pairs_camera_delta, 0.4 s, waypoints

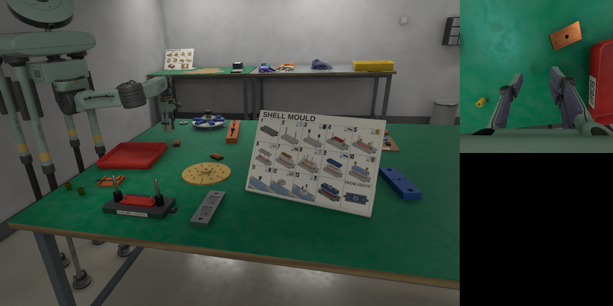R -324 -138 1636, 5 93 37, -39 36 -85, 51. Base. Camera 552, -5 -92 -38

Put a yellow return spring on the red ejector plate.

position x=-26 y=-58 z=+148 rotation rx=+0.7 ry=+0.5 rz=+0.0
